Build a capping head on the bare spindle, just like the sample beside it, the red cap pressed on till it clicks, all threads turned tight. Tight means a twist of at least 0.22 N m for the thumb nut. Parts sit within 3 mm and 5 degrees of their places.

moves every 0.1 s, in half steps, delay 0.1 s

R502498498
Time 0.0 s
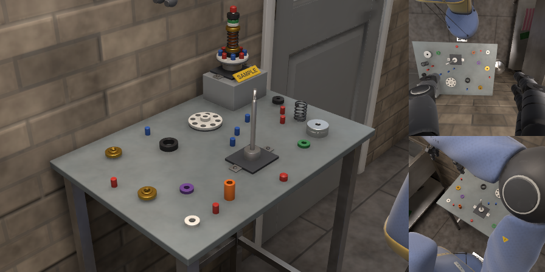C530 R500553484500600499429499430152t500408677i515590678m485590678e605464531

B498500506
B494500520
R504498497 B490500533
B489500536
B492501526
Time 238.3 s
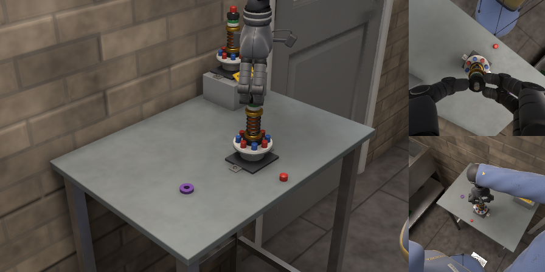C530 R527627520500600499470499405025t500474658i515521660m485521660e605504591

R498502502500598500500
R499502504500600500500e487510498
R499502504502598500500
R498502502502598500500
R499502504500600500500e486510499
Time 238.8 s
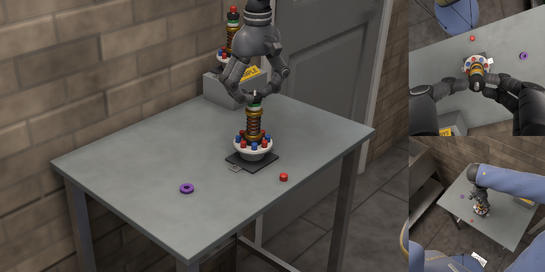C530 R527627520500600500406500467025t500474658i515521660m485521660e604509594

R499502504500578500500
R498502502500538500500
hold
hold
Rt500509496i500492496m500492496
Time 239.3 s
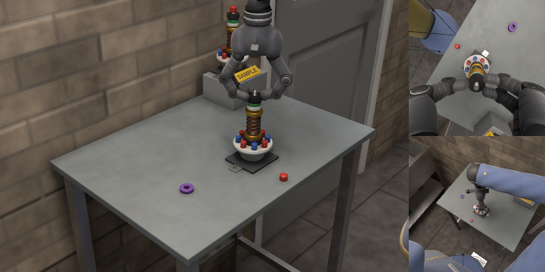C530 R527627520500600500402500519025t500473658i515521660m485521660e603512596

Rt500503499i500497499m500497499
Rt500499500i500501500m500501500
Rt500498500i500502500m500502500
Rt500497500i500504500m500504500
Rt500496500i500505500m500505500
R501502504t500495501i500507500m500507500
Rt500497500
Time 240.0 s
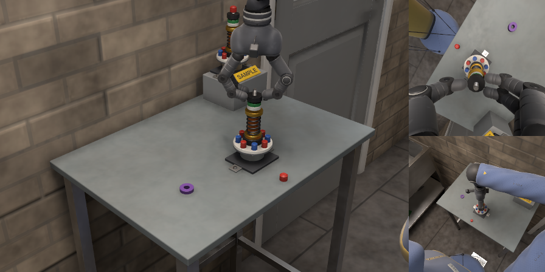C530 R527627520500600500402500519032t500470658i515524660m485524660e603512595

Rt500501500
hold
hold
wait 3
R500500502
R498488500
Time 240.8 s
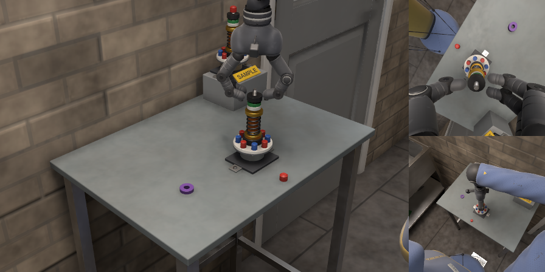C530 R527626520500600500402500519038t500469659i515529660m485530660e603512595

R498476498
R496482489
R490496477
R483520460e451496462
R481540449500498500500
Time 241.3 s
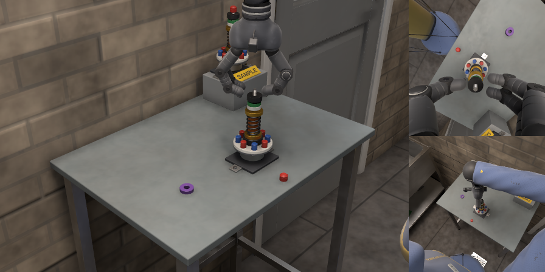C530 R525623516500600500402500519038t500469659i515529660m485530660e602510593

R488558443500488500500
R501570447500478500500
R523574457498472500500e449528477
R545576468498468500500e465526488
R562572481498466500500
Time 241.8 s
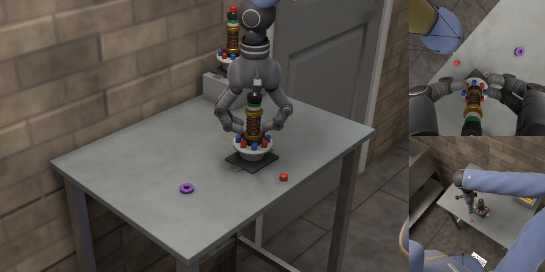C530 R526640501500600500400500503038t500469659i515529660m485530660e587516586

R569570490498466500500
R564564495498472500500
R552556497500480500500
R534544498500488500500e478518492
R518530501500494498500e482508489
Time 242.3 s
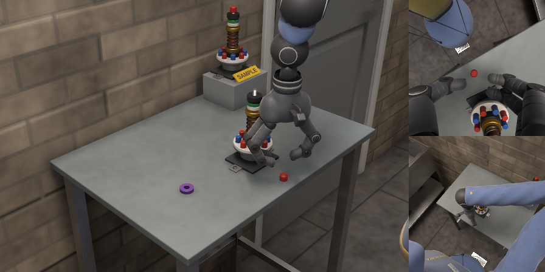C530 R542656498500600501403500477038t500469659i515529660m485530660e584525590

R509518503e486500490
hold
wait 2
R498504502
hold
hold
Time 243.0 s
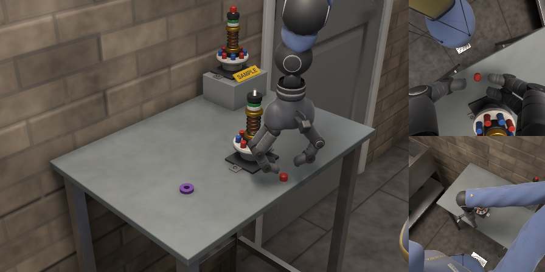C530 R544659498501600500403501476038t500469659i515529660m485530660e583527590

hold
R501518504t500506500i500495500m500495500
R498534502
R498540502498500500500i500495500m500495500
R498534502t500503500i500495500m500495500
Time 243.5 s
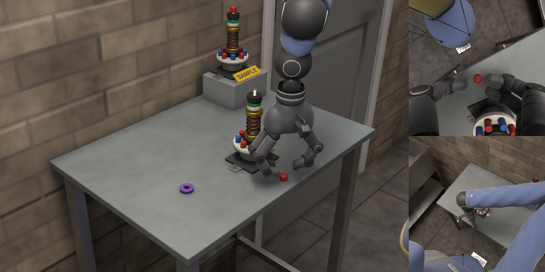C530 R544663498501600500403501476031t500473659i515526660m485527660e581530590

R501520504i500495500m500495500
Rt500502500i500495500m500495500
Rt500503500i500495500m500495500
Rt500503500i500495500m500495500
Rt500504500i500495500m500495500
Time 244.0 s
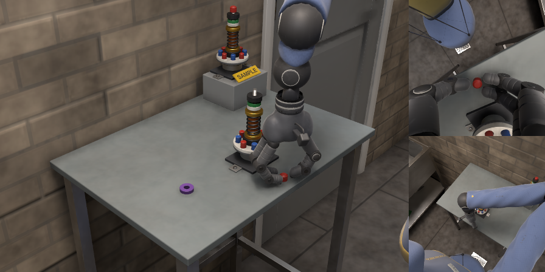C530 R544667498500600500403500476021t500477659i515520660m485520660e580534591

Rt500504500i500495500m500495500
Rt500504500i500495500m500495500
Rt500504500i500495500m500495500
Rt500504500i500495500m500495500
Rt500499499i500495500m500500499
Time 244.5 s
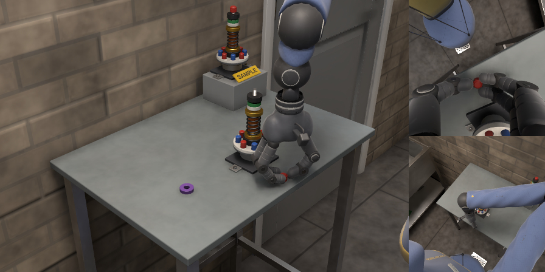C530 R544667498500600500403500476009t500482659i515513660m485513661e580534591

Rt500501499i500498500m500499499
Rt500503498i500499499m500497498
Rt500506497i500499498m500495498
Ri500498498
Rt500505498i500497498
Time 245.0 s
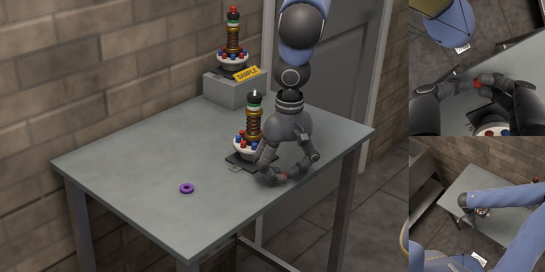C530 R544667498500600500403500476006t500483659i515511660m485512660e580534591

hold
hold
hold
hold
R498484502i500496498m500495498
R498462502t500505498
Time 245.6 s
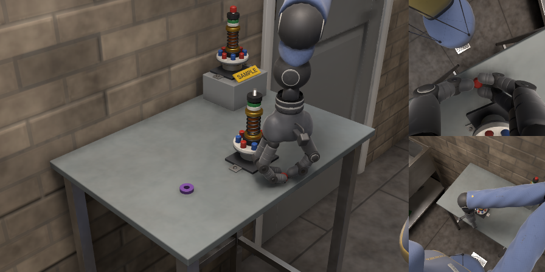C530 R544667498500600500403500476005t500483658i515511660m485512660e580534591

R501438504m500495498e518442485
R499420508i500497499m500496498e530430485
R497408515500500500500e541428489
R494406521m500495498e547432492
R491406528t500505497i500496498e552434495
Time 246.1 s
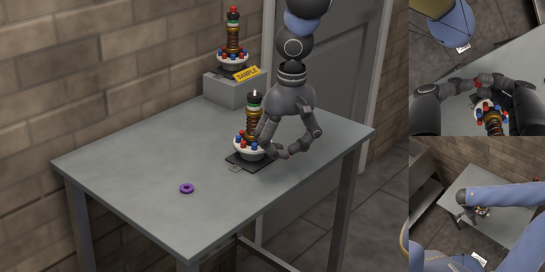C530 R544649499500600500403500476004t500484659i515510660m485511660e589520591

R488406535t500506497m500494497e554438494
R479412544e550446495
R469420552t500507497i500495498e544452494
R456434559e531462490
R448448564e518472489
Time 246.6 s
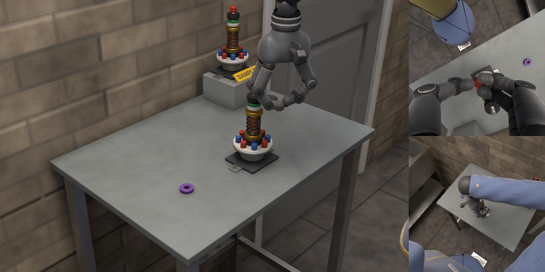C530 R539624509500600500403500476004t500484659i515510660m485511661e606506593

R450462560e508480488
R456476550e500484488
R470492536
R483504521t500505497i500496498m500495497
R492508512
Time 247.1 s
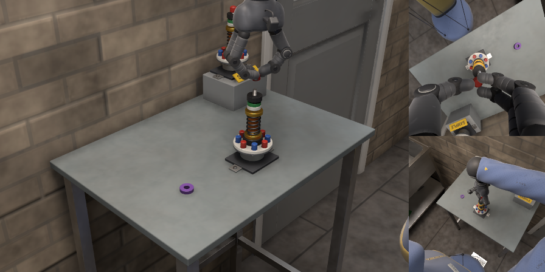C530 R527614523500600499403500476004t500484659i515510660m485511661e611503593

hold
hold
hold
hold
hold
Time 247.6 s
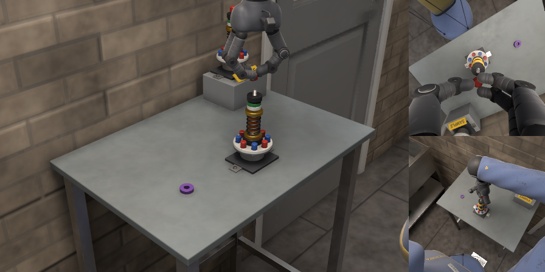C530 R527614524500600500403500476004t500484659i515510660m485511661e610503593

hold
R500504502t500507496i500495497m500493496
R500508498t500509495i500493497m500492496
R501510494
R501510494m500491496
R501510496i500493496
R501510496
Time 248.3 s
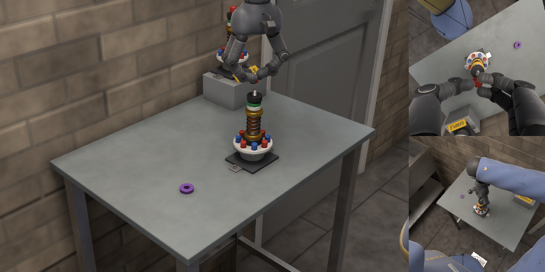C530 R527616522500600500403500476003t500484659i515510660m485511661e609504593

R503510495
R501510496
R502512498
R500512500
R500514502
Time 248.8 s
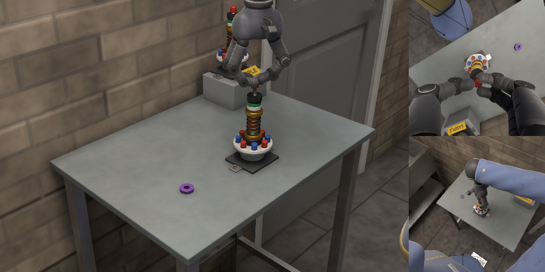C530 R527618520500600500403500476003t500484659i515510660m485511661e607505593

R500514502
R500514502t500510494i500492496m500491495
R501514504t500511493i500491495m500490494
R501514504t500510494i500492496m500491495
R501516504t500511493i500492496m500490495
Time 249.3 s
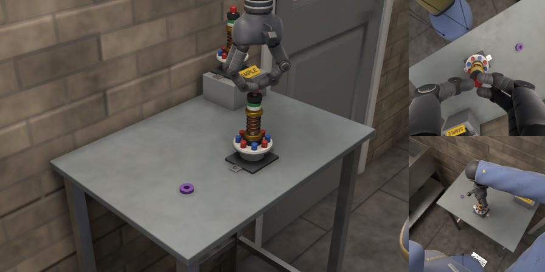C530 R527620520500600500403500476003t500484659i515509660m485510661e606506593

R501518504t500512492i500491495
Rt500513492m500490495
R499502504t500512493
hold
R500506502
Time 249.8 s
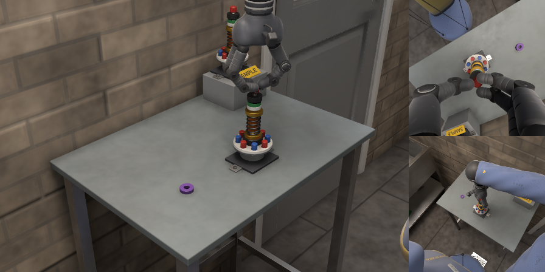C530 R527621520500600500403500476003t500484659i515509659m485510660e606507593

hold
Rt500511494i500493497m500492496
Rt500508495i500495498m500494497
R501506504t500506497i500497499m500496498
R501512504t500504498i500498500m500497499
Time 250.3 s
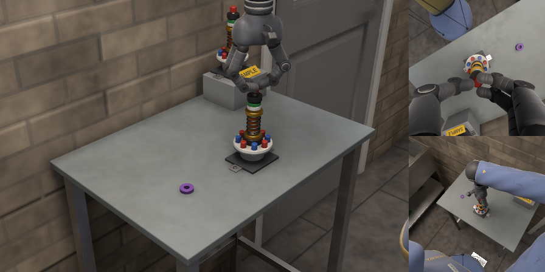C530 R527621520500600500403500476003t500484659i515509659m485510660e606507593

R501518504
R501522504
R501524504
hold
hold
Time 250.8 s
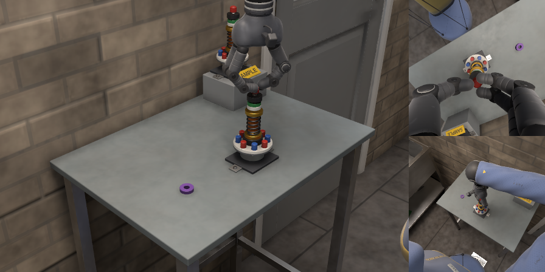C530 R527621520499600500403499476003t500483659i515508658m485509659e606507594

hold
R503506504
R501496504500500500500
R501496504
R499496504
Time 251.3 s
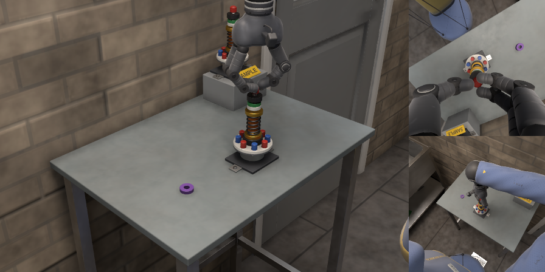C530 R527621520500600500403500476003t500484659i515508660m485510660e606507594

hold
Ri500498498
hold
hold
R501502504
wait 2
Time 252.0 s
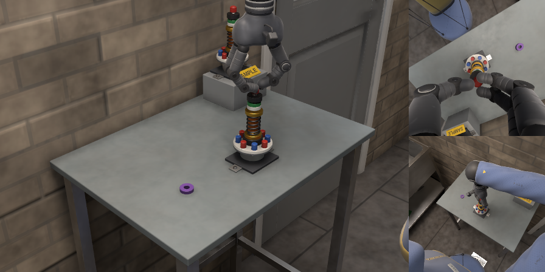C530 R527621520499600500403499476003t500484659i515509661m485510661e606507594

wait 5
Rt500503499i500499499m500497499
R498500502t500495506i500510507m500508507
R496498503t500474515i500526512m500525512
Rt500461517i500544517m500543517
Rt500466512i500539512m500538512
Rt500481504i500525506m500525506
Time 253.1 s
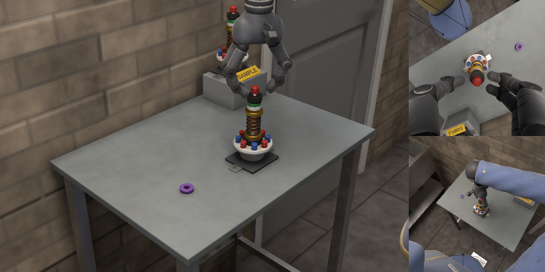C530 R527620520499600500403499476059t500457675i515538675m485539676e606507594

Rm500510501
Rt500498499
Rt500498499
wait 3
R501502504
hold
hold
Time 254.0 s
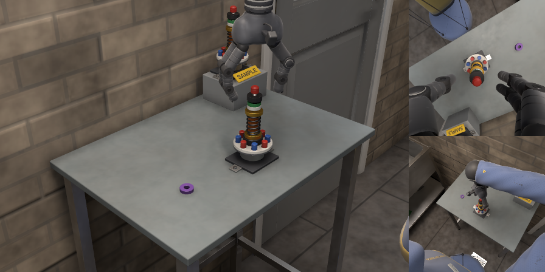C530 R527620520499600500403499476089t500443677i515555678m485555678e606507594

hold
R498498502
R498484502
R500470502e506468479
R502456498e517438460
R504450487e516432452
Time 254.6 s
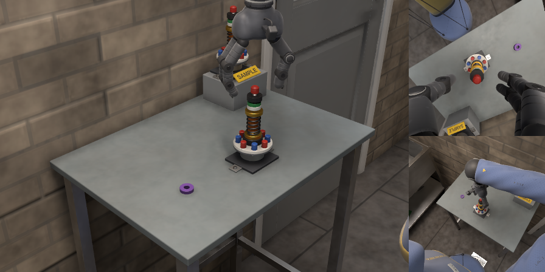C530 R527616520499600500403499476089t500443677i515555678m485555678e608504593

R507458470e503450459
R510470454e489468463
R515480436e479476461
R518486428e470478459
R518488430e468480459
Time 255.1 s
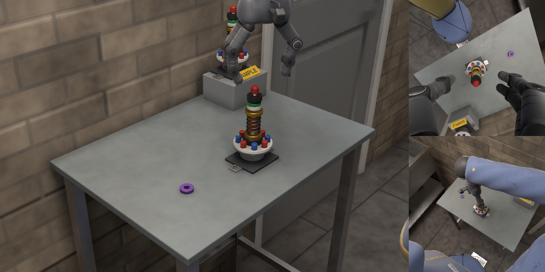C530 R530606509499600500403499476089t500443677i515555678m485555678e610493584

R517490438e471482461
R512496455e478486467
R507498472e481490475
R502500489
R500500500
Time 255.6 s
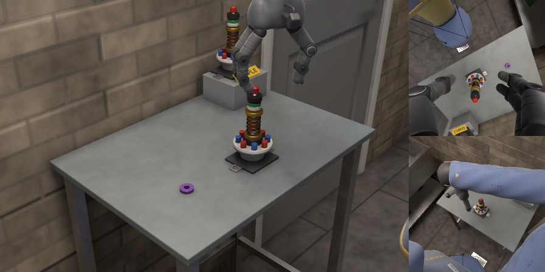C530 R534603494499600501403500476089t500443677i515555678m485555678e605490577

hold
hold
hold
hold
hold
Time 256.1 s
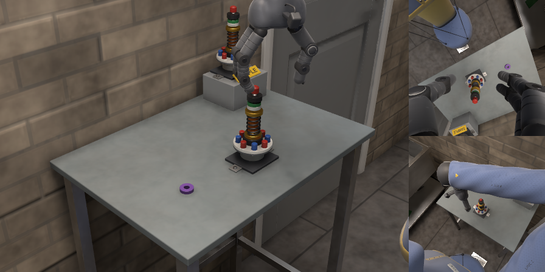C530 R534603493500600500403500476089t500443677i515555678m485555678e605490577

hold
hold
hold
hold
hold
